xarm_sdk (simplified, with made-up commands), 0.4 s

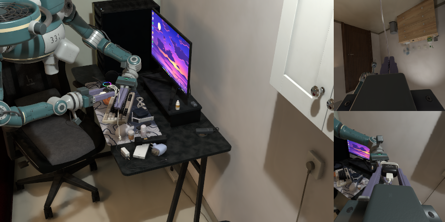R 293 76 1284, 38 91 -14, 92 -37 9, 41. L 316 114 1204, 12 -91 -40, 99 12 0, 2. Camera 1054 -1221 2156, -31 78 -54, 92 38 3
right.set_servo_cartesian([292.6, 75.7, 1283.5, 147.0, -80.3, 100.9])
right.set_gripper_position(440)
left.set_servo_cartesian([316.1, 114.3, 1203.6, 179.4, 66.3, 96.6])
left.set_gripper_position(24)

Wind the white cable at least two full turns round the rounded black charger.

right.set_servo_cartesian([292.7, 75.7, 1283.6, 146.8, -80.4, 101.0])
right.set_gripper_position(340)
left.set_servo_cartesian([316.1, 114.3, 1203.7, 179.4, 66.3, 96.6])
left.set_gripper_position(67)
